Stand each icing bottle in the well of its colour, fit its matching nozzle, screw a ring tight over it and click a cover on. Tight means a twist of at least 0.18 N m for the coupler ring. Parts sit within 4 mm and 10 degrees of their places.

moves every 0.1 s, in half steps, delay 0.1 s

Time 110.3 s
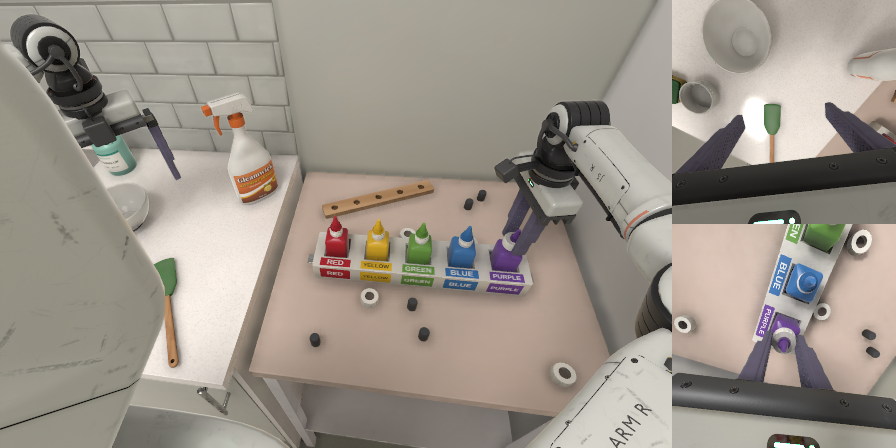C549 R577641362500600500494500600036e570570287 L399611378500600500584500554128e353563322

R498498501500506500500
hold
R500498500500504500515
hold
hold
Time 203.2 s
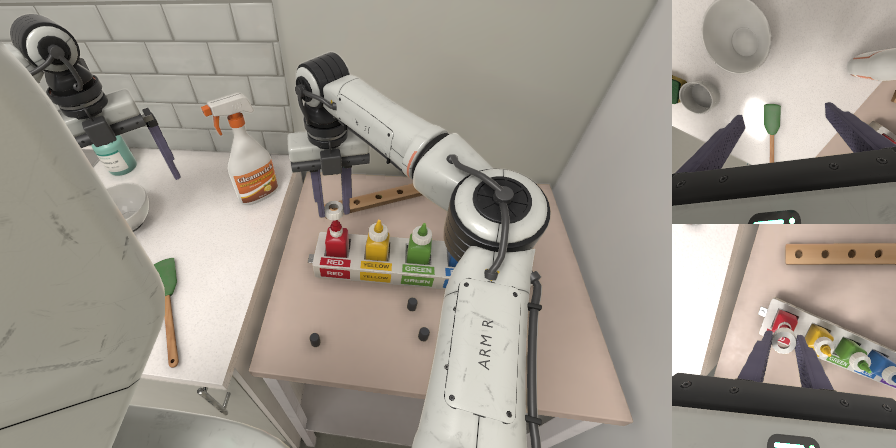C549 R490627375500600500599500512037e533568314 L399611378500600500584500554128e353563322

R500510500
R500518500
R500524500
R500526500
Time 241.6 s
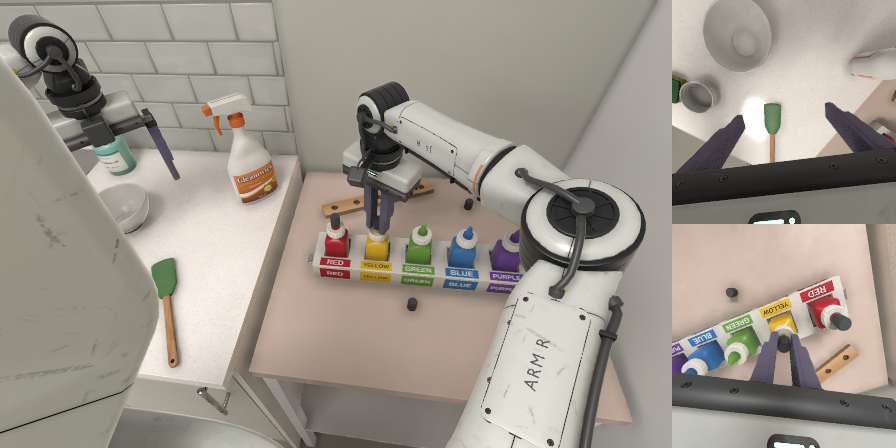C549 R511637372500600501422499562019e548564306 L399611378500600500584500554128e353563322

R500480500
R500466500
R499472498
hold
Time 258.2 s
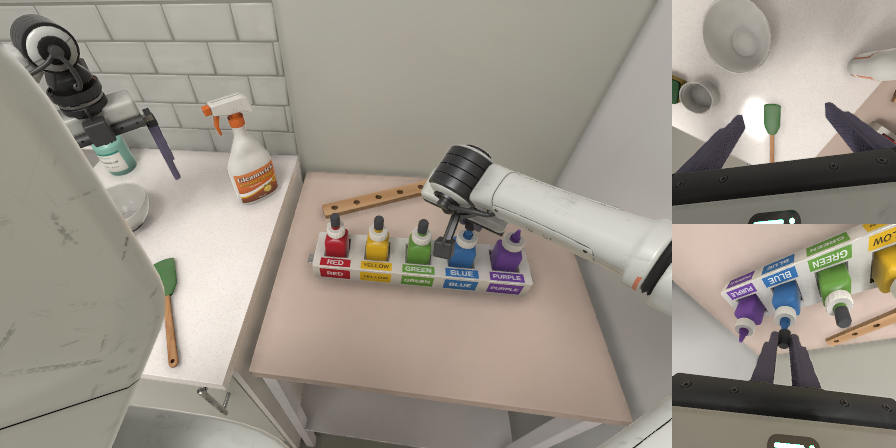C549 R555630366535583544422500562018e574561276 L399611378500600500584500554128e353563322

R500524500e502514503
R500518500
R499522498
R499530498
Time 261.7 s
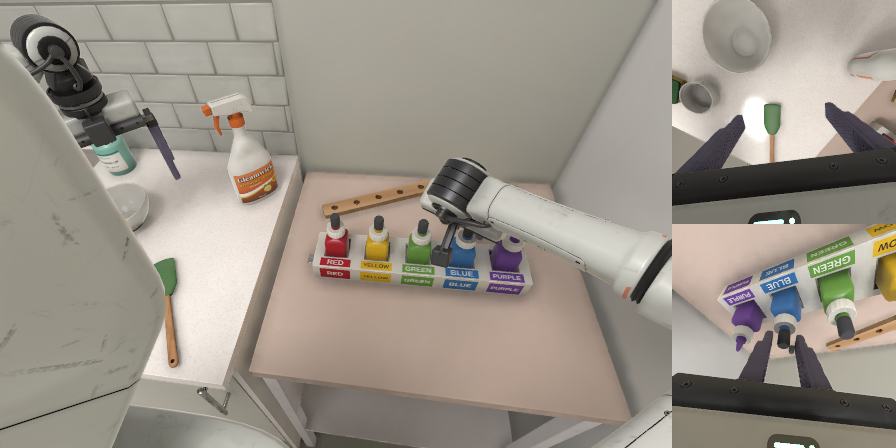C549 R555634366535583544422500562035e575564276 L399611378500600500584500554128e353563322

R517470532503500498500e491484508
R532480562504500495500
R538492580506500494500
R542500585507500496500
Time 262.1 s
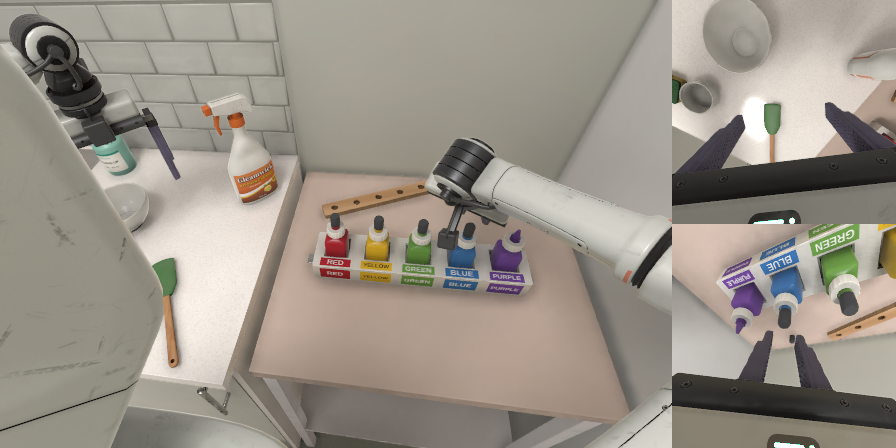C549 R559628373536581545422500562035e573562279 L399611378500600500584500554128e353563322

R544500588507500496500
R544500588507498496500
R544504588507498496500
R545510587508500495500e459518552
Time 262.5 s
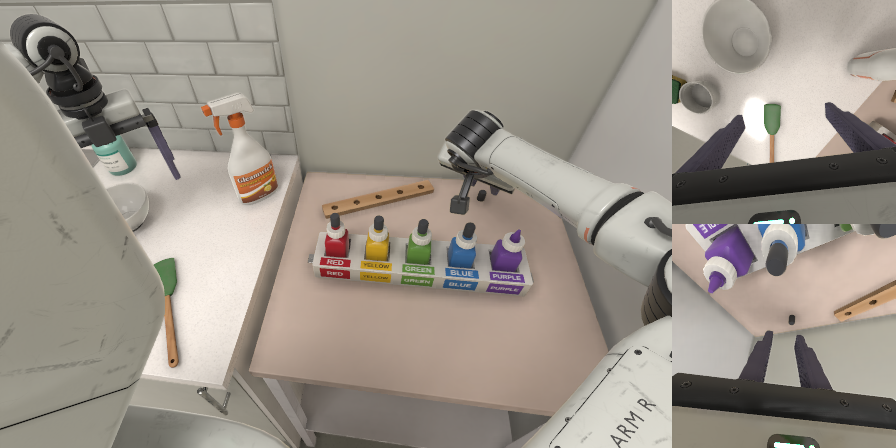C549 R569628392539578549422500562035e567564289 L399611378500600500584500554128e353563322

R543524584508500495500
R540538579508500495500
R533558567507500496500
R527574554506500494500
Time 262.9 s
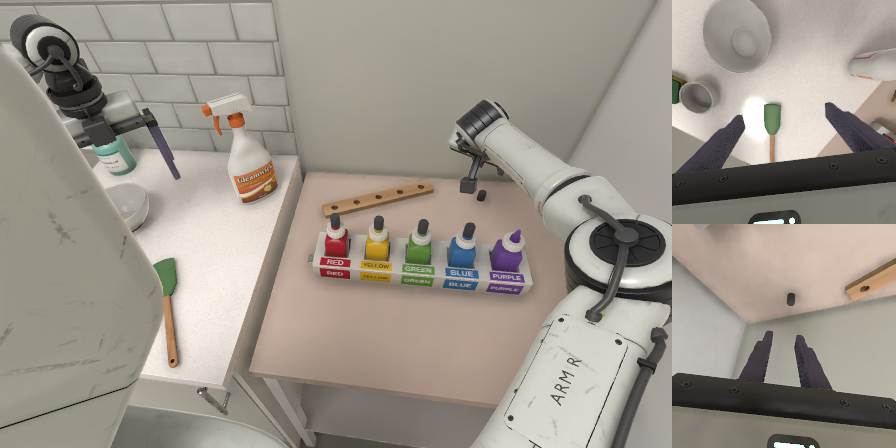C549 R578633410541575552422500562035e557571301 L399611378500600500584500554128e353563322

R518586536507498493500
R511588521508498495500
R506572510
R502548503503500498500
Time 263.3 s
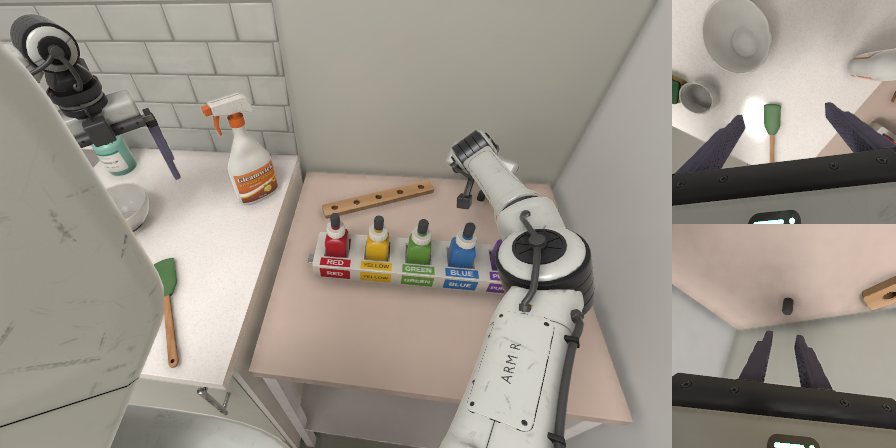C549 R583650419544571555421500562035e549585308 L399611378500600500584500554128e353563322

R498522501
hold
R500502500
hold
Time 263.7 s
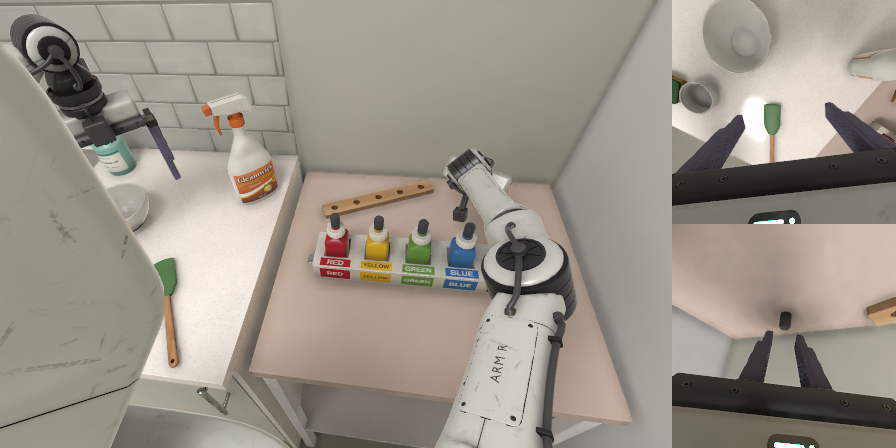C549 R583657419544570557421500562035e547589309 L399611378500600500584500554128e353563322

hold
R500514500
R502528499
R500536500
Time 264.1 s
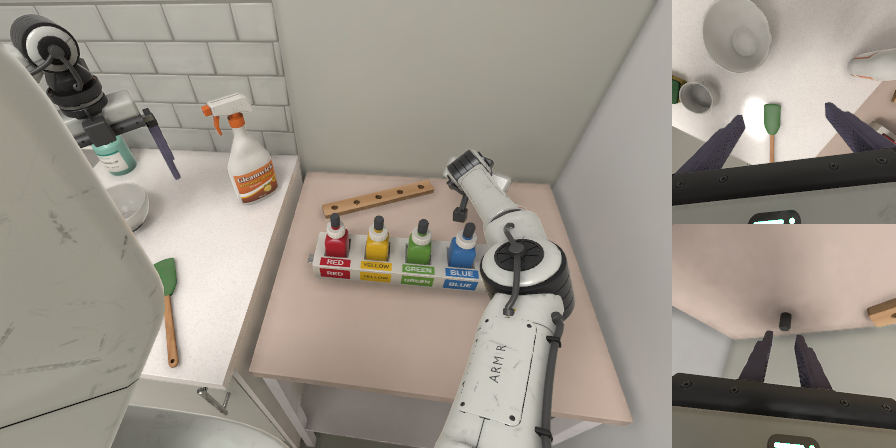C549 R583658419544570556421500562035e547590309 L399611378500600500584500554128e353563322

R498534501
R500522500
R502508499
hold
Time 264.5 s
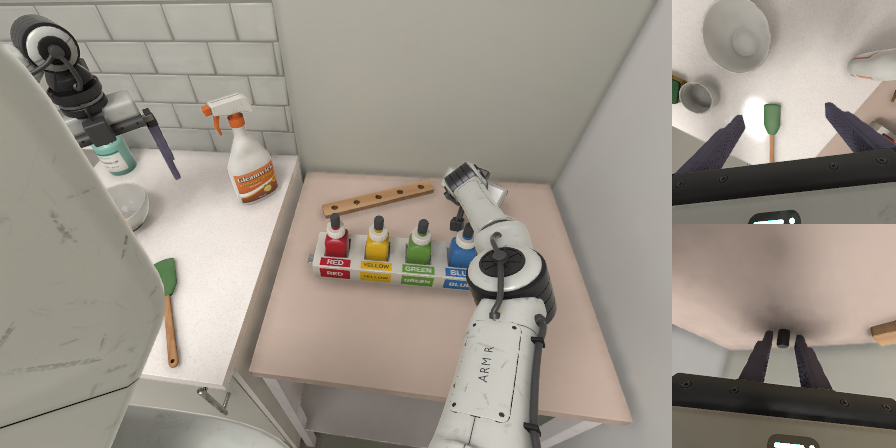C549 R583665419544570556421500562035e544594310 L399612378500600500584500554128e353563322

R500500500500500500472
hold
hold
hold
hold
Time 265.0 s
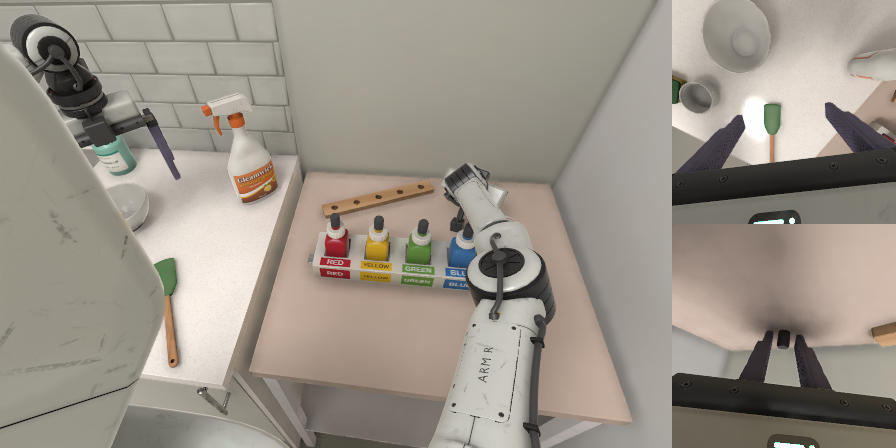C549 R583665419544570557421500562025e544595310 L399611378500600500584500554128e353563322

hold
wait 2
R500482500500502500500
R500462500
R500434500500506500500
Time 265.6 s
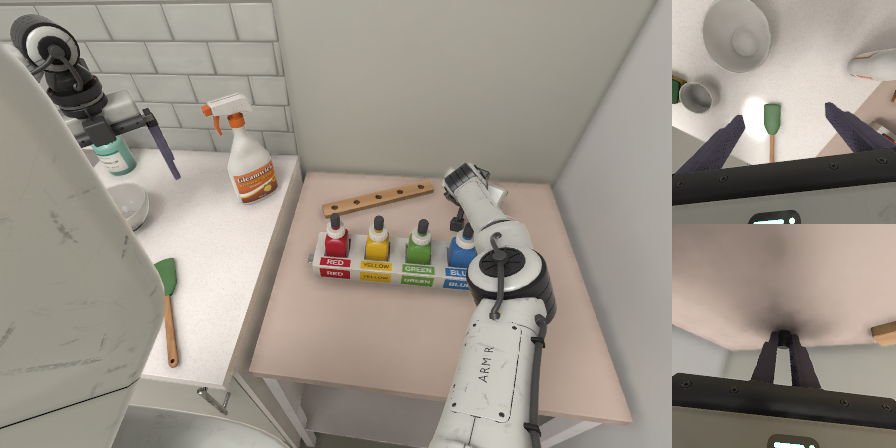C549 R583664419545570556422500562018e545594310 L399612378500600500584500554128e353563322

R501414497500508500500
R498404489500508500500
R498404478500510500500
R496414460498510501500e532428473
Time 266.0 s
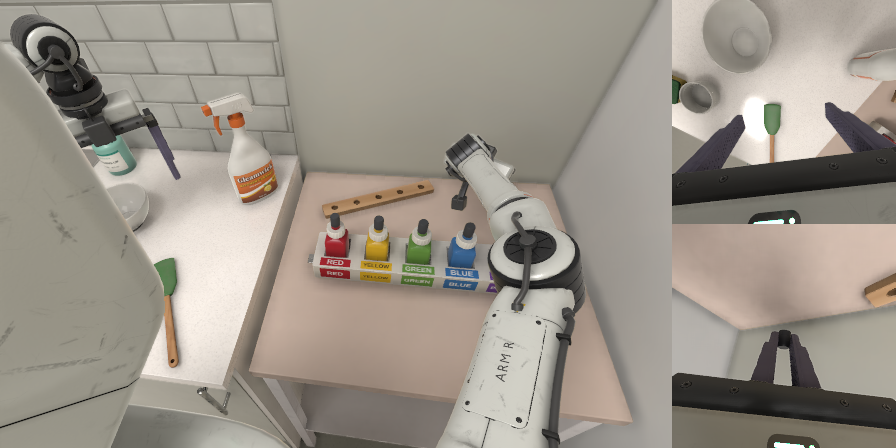C549 R583646418547569554425500566018e549583308 L399612378500600500584500554128e353563322

R495424444498508501500
R495442425500508500500
R494462412500510500500
R492480405497510499500
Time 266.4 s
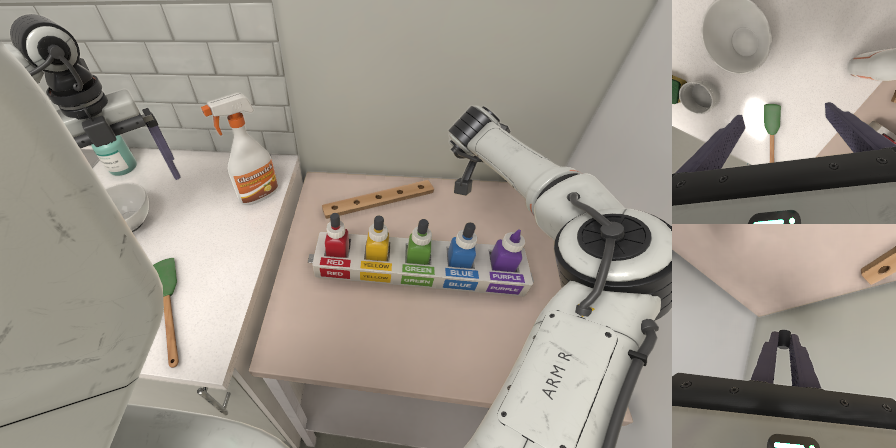C549 R581629406551569551429499571018e559568299 L399612378500600500584500554128e353563322

R490492402496510500500
R491500399498510501500e550504437
R492502401498510501500
R493502403498510501500
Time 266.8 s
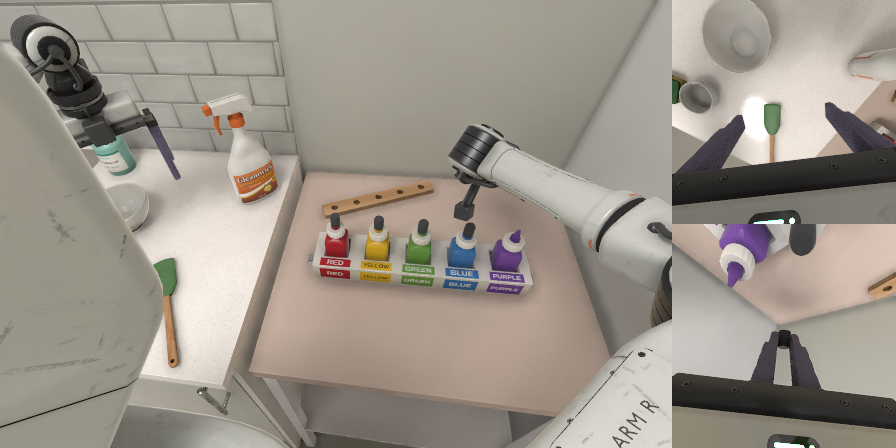C549 R579626385555569547435500576018e570564285 L399612378500600500584500554128e353563322

R491502407498510501500
R494504426
R496504453497504499500
R499504477497504499500
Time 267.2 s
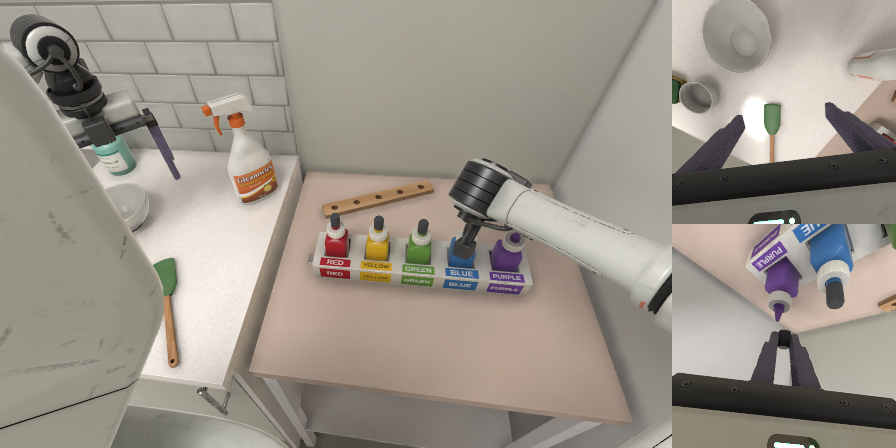C549 R577625366557569544439499579018e578566272 L399611378500600500584500554128e353563322

hold
hold
hold
R500506500
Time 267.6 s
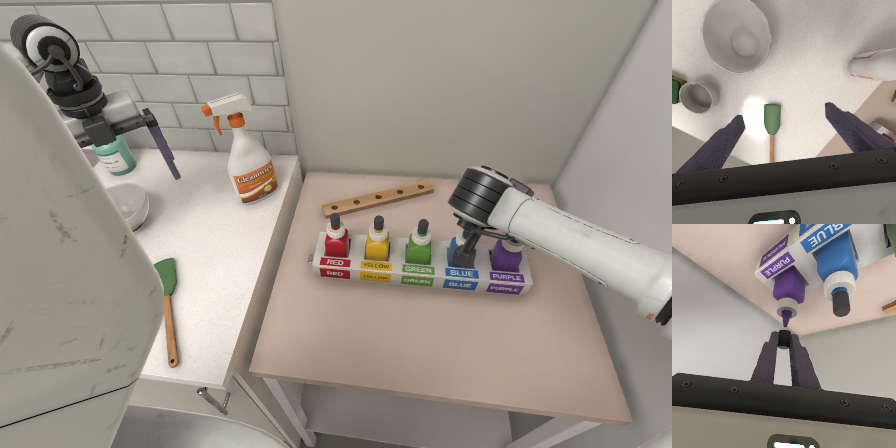C549 R577626363558570543440500580018e578566271 L399612378500600500584500554128e353563322

R500512500
R500520500
R500526500
R500528500e497502507
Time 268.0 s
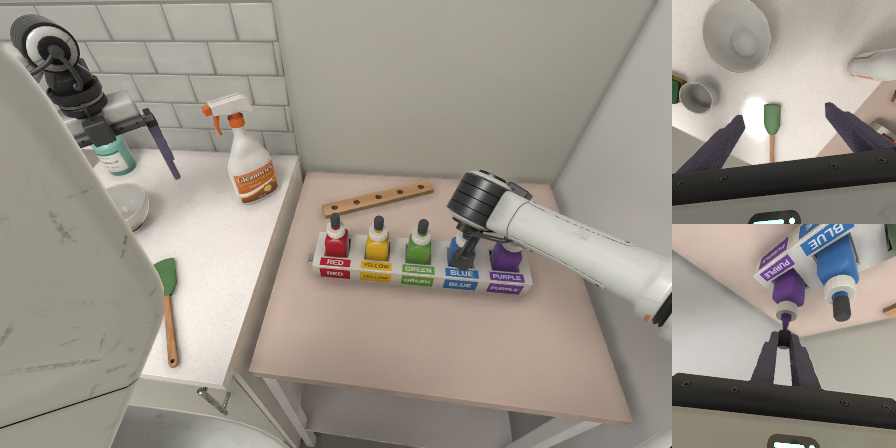C549 R577628363558570543440500580018e578567272 L399611378500600500584500554128e353563322

R500526500
R500522500
R500520500
R499524498
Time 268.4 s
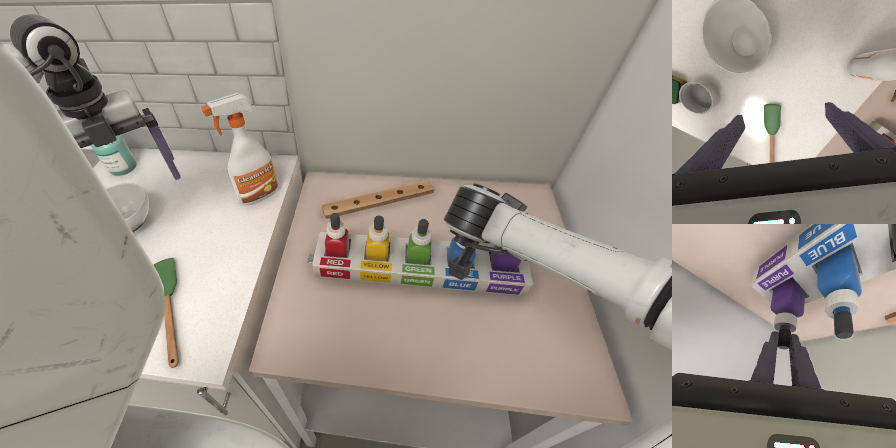C549 R577633363558569543441500580018e578568273 L399611378500600500584500554128e353563322

R499532498
R497538499e504522502
R500544500e504524502
R500546500e503516501
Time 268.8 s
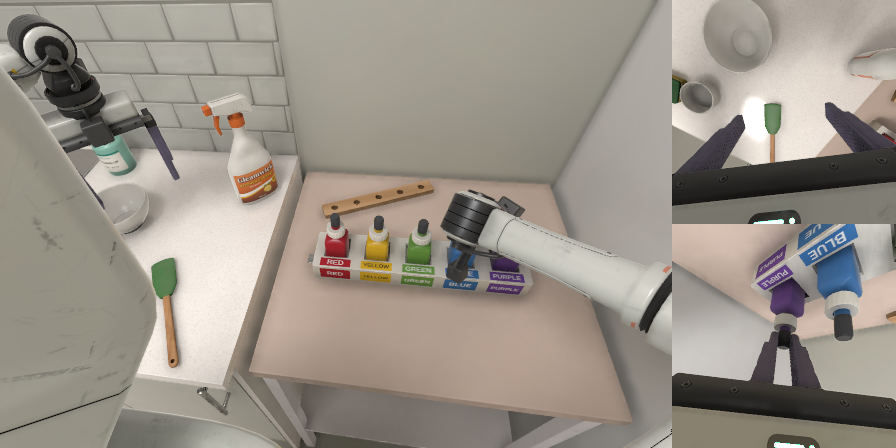C549 R577634363560567544441500581018e578570273 L399611378500600500584500554128e353563322

R499544498
R499530498
R499512498
R499496498
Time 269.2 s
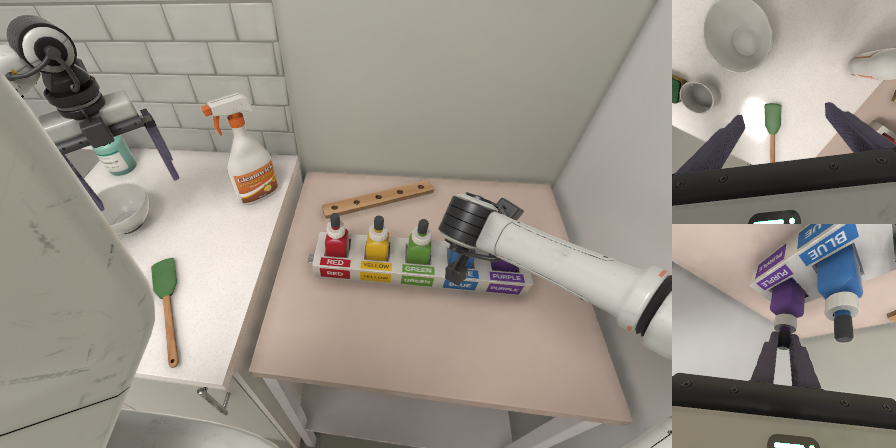C549 R577634363560567544441500581018e578571273 L398611378500600500584500554128e353563322

R500482500
R500478500
hold
hold
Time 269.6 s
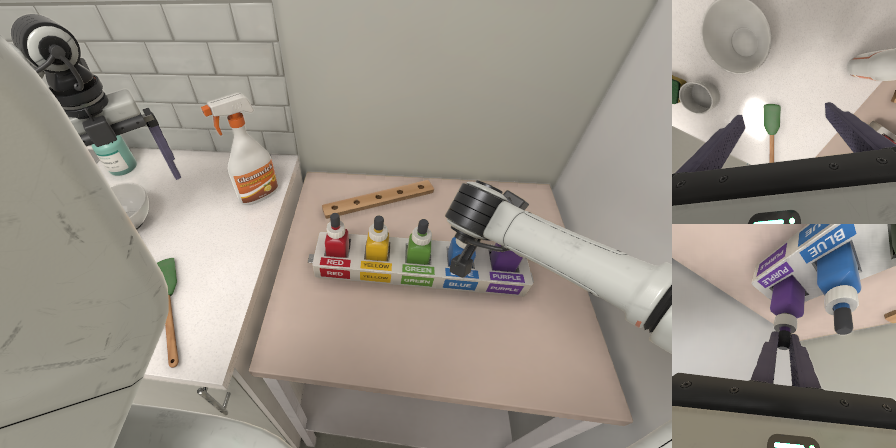C549 R577632363558570543440500580018e579570272 L399611378500600500584500554128e353563322

hold
R497508499
R497518499500500500517
R499516498
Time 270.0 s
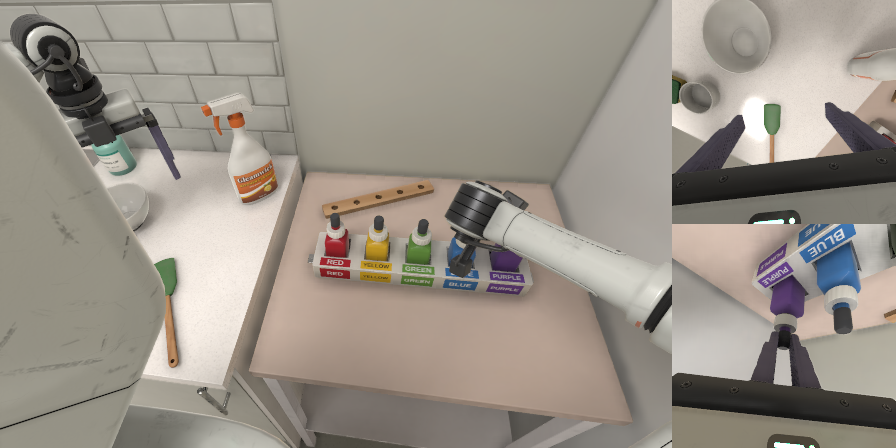C549 R577633363558569543440500580018e579570272 L399611378500600500584500554128e353563322

hold
hold
hold
hold
R500484500
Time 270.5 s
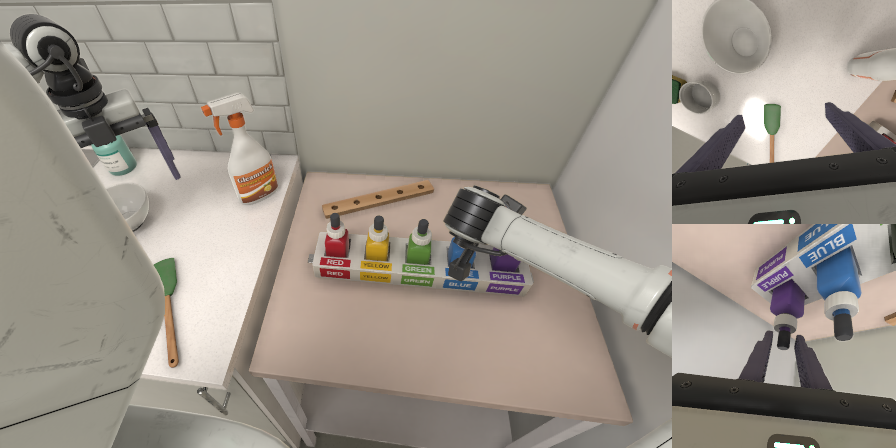C549 R577634363558569543440500580035e579571272 L399611378500600500584500554128e353563322

R500464500500500500540
R495442496500500500540
R489426490500500500540e500476488
R473430472500500500540e499472487
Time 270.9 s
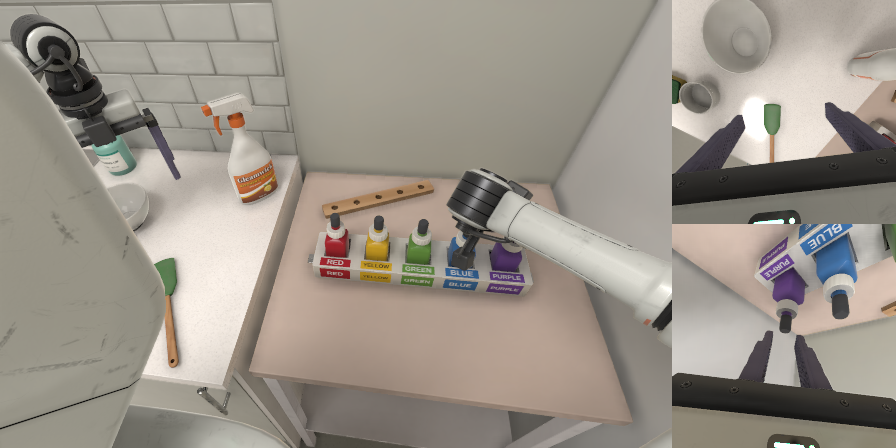C549 R576624362558569543440500580035e579569271 L399611378500600500584500554128e353563322

R455444455500500500540
R447456446500500500528
R445464447
R456474457
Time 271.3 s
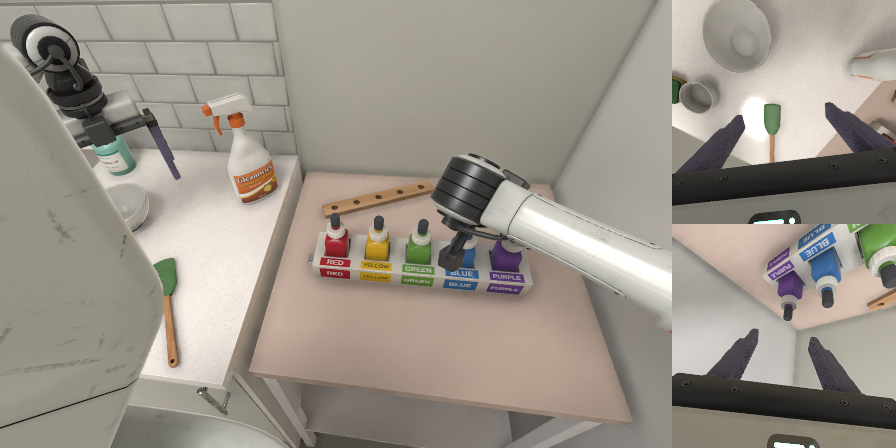C549 R566612352557569544440499580080e579564268 L399611378500600500584500554128e353563322

R470484471
R487492487
hold
hold
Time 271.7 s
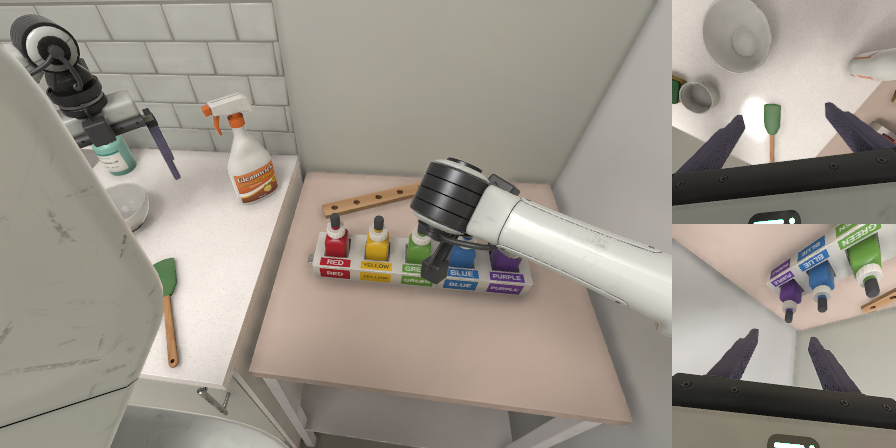C549 R561609347557569543440500580080e578562268 L399611378500600500584500554128e353563322

R500502500
hold
hold
hold
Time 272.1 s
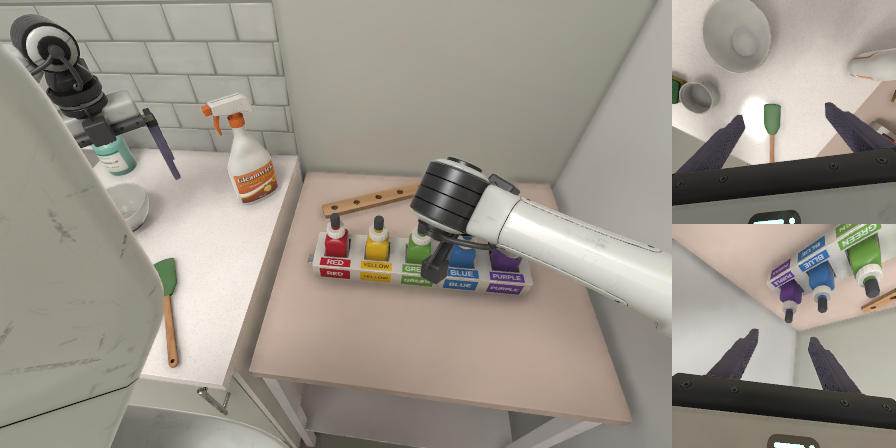C549 R561609347557570543440500580080e578562268 L399611378500600500584500554128e353563322

hold
hold
hold
hold
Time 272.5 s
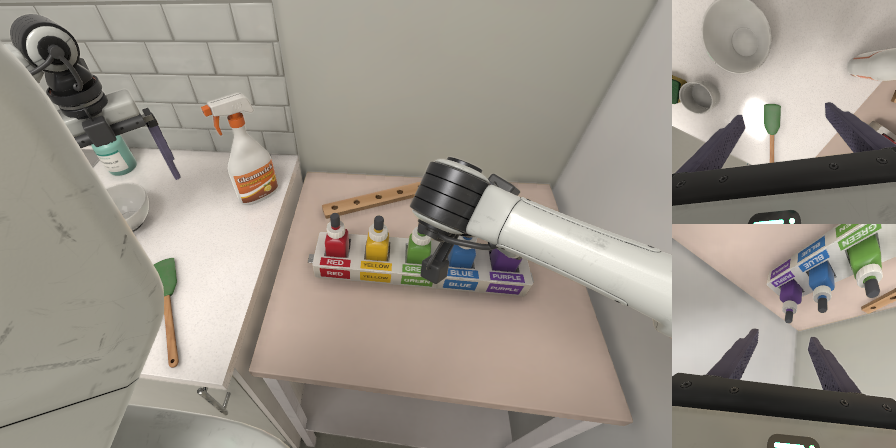C549 R561609347557570543440500580080e578562268 L399611378500600500584500554128e353563322

done
